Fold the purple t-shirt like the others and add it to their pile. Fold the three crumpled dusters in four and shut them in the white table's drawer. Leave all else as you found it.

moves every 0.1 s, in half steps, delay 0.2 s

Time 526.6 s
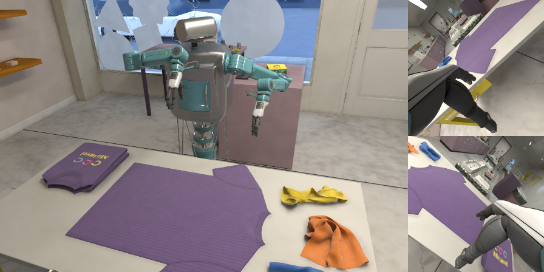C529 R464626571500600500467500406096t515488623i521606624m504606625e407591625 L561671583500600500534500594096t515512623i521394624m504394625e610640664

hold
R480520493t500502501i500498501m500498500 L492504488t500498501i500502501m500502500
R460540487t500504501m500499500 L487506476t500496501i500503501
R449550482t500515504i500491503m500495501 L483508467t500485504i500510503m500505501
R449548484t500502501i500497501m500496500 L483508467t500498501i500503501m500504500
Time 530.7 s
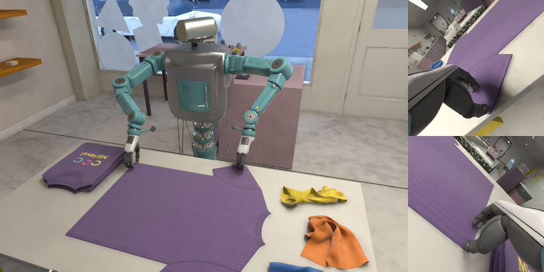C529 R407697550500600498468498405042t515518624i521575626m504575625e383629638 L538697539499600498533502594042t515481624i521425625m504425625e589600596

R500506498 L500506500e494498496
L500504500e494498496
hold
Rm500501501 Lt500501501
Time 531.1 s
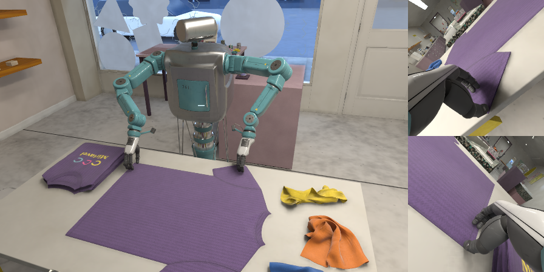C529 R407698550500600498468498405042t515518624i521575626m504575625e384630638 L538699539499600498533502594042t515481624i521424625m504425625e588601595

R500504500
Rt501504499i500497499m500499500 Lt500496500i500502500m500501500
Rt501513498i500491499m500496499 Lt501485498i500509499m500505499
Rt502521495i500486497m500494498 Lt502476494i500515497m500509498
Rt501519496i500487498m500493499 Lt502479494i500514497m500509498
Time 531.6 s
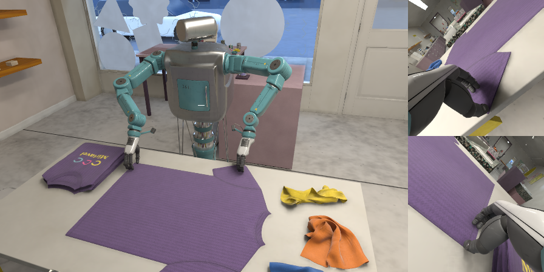C529 R407699550500600498468498405036t515522624i521572625m504574625e384630638 L538699539499600498533502594036t515478624i521427625m504426625e588600595

Rt501517495i499488497m500493499 Lt501488497i500509498m500507499
Rt500505499i500495499 Lt500500501i500502500
Rt500500501i500499500m500497500 Lt499505503i500499501m500501501
Rt499494503i500503502m500500501 Lt499508503i500497502m500499501
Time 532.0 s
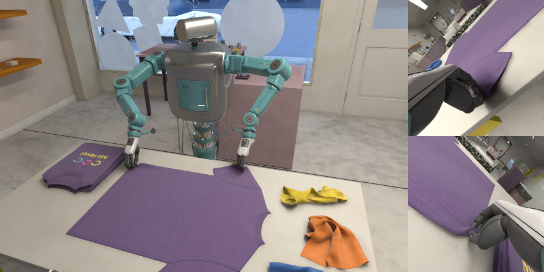C529 R407699550500600498468498405006t517542619i521559622m504567623e384630638 L538699539499600498533502594006t517458619i521440622m504435623e588601595

Rt499489504i500507503m500502502 Lt499511503i500494502m500497501
Rt499485504i500509503m500504502 Lt499512502i500493501m500496501
Ri500508501 Lt499510502i500493501
Rt500492502i501507501m500503501 Lt499508501i500494501
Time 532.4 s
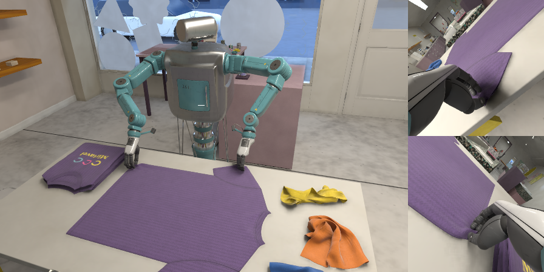C529 R407699550500600498468498405018t516532623i521564625m504567625e384630638 L538699539499600498533502594020t516469623i521435625m504433625e588600595

Rt500494500i501506500
Rt500495500 Lt500504501
Rt500498500i500501500m500499500 Lt500500501i500501500m500502500
Rt500506500i500497500 Lt501494499i500503499m500501500
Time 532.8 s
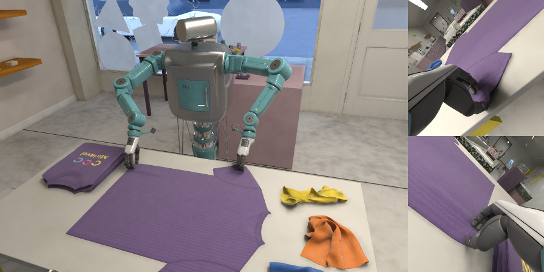C529 R407698550500600498468498405030t515525624i522570625m504569625e384630638 L538699539499600498533502594030t515476624i521430625m504431625e588600595

Rt501517497i499490498m500496499 Lt502485496i500509498m500504499
Rt502527491i499483495m500492497 Lt502477493i500514496m500507498
Rt502525491i499484495m500491497 Lt502483495i500511497m500506498
Rt501510496i500493498m500495499 Lt500493498i500505499
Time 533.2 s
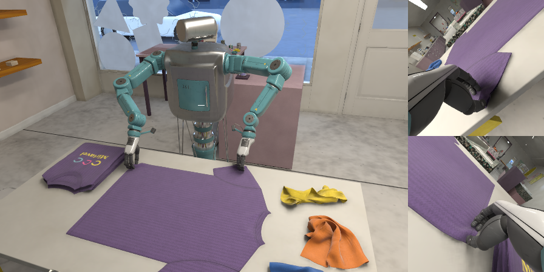C529 R407699550500600498468498405010t516539622i521561623m504565624e384630638 L538699539499600498533502594011t516463621i521438623m504435624e588600595

Rt500502500i500498500m500499500 Lt500500501i500501500m500501500
Rt500500501m500500501 Lt500501501i500501501
Rt500501500m500499500 Lt500498500i500503500m500501501
Rt500503499i500497499m500498500 Lt501493498i499506499m500504500
Rt500506498i500495499m500497499 Lt501490496i499508497m500505499
Rt501514495i500490497m500494499 Lt501486494i499511496m500506498
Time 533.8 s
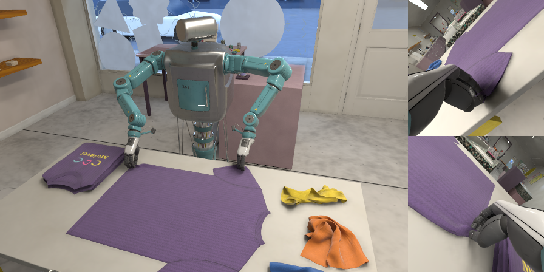C529 R407699550500600498468498405003t516542621i521559623m504562624e384630638 L538699539499600498533502594004t516459621i521442624m504439624e588601595

Rt502519492i499486495m500492498 Lt502483493i500513495m500506498
Rt503522489i499484493m500491497 Lt503478489i499516493m500508497
Rt503523488i499482492m500491496 L500502500t503477489i499517493
Rm501491497 Lt503477488i499518492m501507497
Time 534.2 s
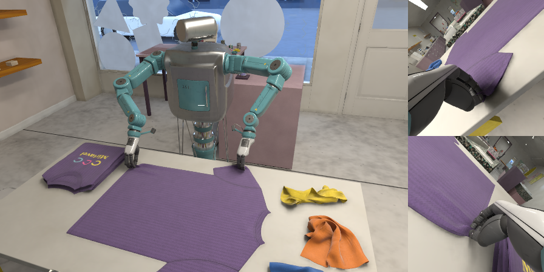C529 R407699550500600498468498405000t516544621i521558624m504559624e384630638 L538699539499600498533502594000t516456621i521442624m504444623e588601595

Li500519492
Ri498481492m501491496 Lt503477488i499520492m501507497
Rt502524488m500491496 Lt503477488
hold
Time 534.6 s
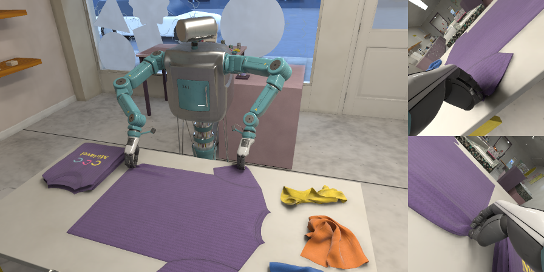C529 R407699550500600498468498405000t517544621i522558624m505559624e384630638 L538699539499600498533502594000t516456621i521442624m505445623e588601595

Rm500491496 Lt504476487i502521491m500507497
Rt503525487i500480492m500490496
Lt504475487m500508497
hold
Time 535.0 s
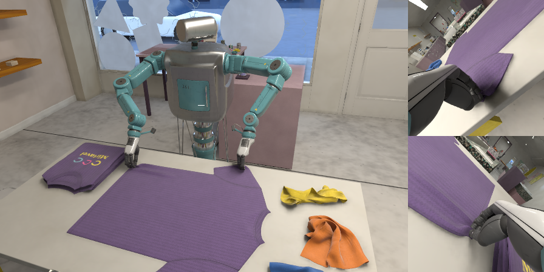C529 R407699550500600498468498405000t516544622i520559624m505558624e384630638 L538699539499600498533502594000t517456621i521443625m504446623e588601595

Rt502526486i496480491
Rm500490495 Lt501475487i494520491m501506497
hold
hold
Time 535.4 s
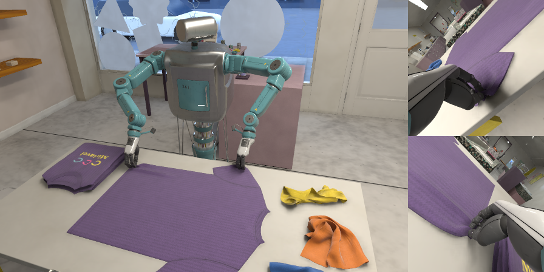C529 R407699550500600498468498405000t517543622i521558625m504558624e384630638 L538699539499600498533502594000t518456621i525443625m504448623e588601595

Rm501490496 Li496521490
Li497522490
Rt503527486 Lt502475486
Li495521490
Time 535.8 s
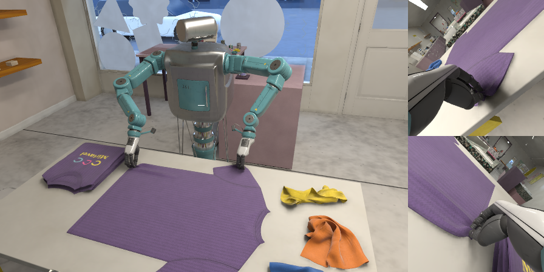C529 R408699550500600498468498405000t516543622i520558625m503557624e384630638 L538699539499600498533502594000t518455622i525443625m505448623e588601595

Li497522490
Ri499479490
hold
Lm500507497
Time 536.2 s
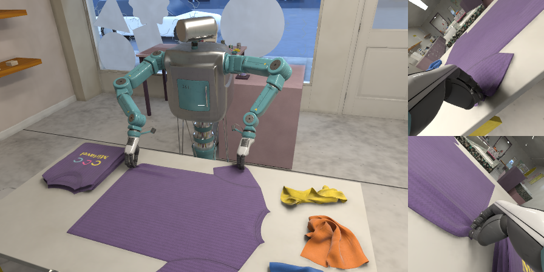C529 R407699550500600498468498405000t517543622i522558625m504557625e384630638 L538699539499600498533502594000t518455622i523443625m505448623e588601595

R500504500i492483492m501489495
Rt505526486i493489495
Ri495487494 Lt501474487
Ri500484492
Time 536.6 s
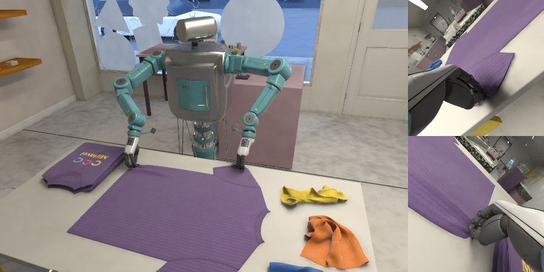C529 R408699550500600498468498405000t511545621i520553623m504558625e384630638 L538699539499600498533503594000t518455622i524443625m504448623e588601595

hold
Lt501473485i495523489
Lm500508496
hold
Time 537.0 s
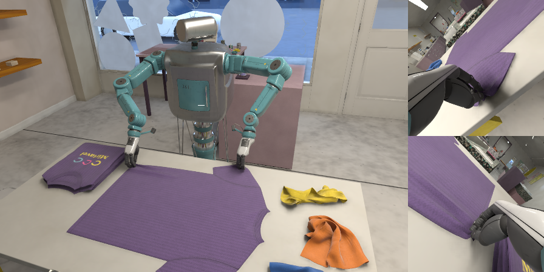C529 R408699550500600498468498405000t510545621i518552623m504558625e384630638 L538699539499600498533503594000t518455622i524442626m504448623e588601595

hold
hold
Li495524489
hold
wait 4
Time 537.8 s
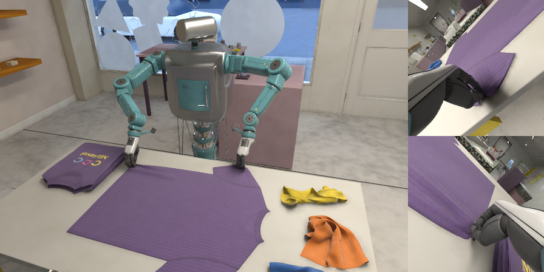C529 R408699550500600498468498405000t510545621i518552623m504558625e384630638 L538699539499600498533503594000t517454622i523442626m503450623e588601595

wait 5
R500498504 L502498504
R502492508 L504490508
R502486510 L504484508
R504484510 L504484510e502480504
R504486512 L504484512e506482506
R504488514 L504486514502500500500e512488510
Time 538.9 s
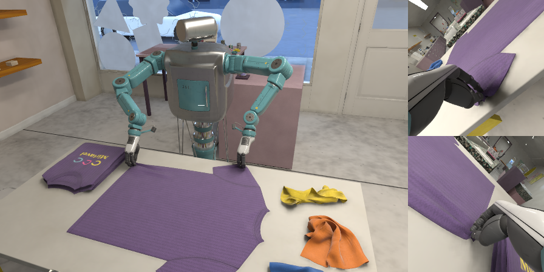C529 R408697552500600498468498405000t510545621i518552623m504558625e382629639 L539696541499600498533502595000t517454622i523442626m503450623e589598597

R509490522502500500500e492496504 L509488522502502500500e517492517
R511492530e484494509 L511490530502504500500e523494523
R513496538 L513492536502504498500e529498529
R513496540502500500500 L513492538500504498500e527498529
